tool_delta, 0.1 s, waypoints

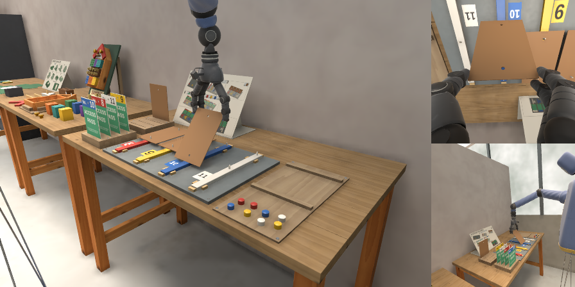R -19 271 1070, 1 100 2, -66 -1 75, 131, tips 0 -79 176, 15 77 178, -15 72 179. Base. Camera 444, 0 35 94, 100 1 0

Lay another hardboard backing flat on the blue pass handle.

R449504550500501500486t500503501i500495501m500500500 B500500500
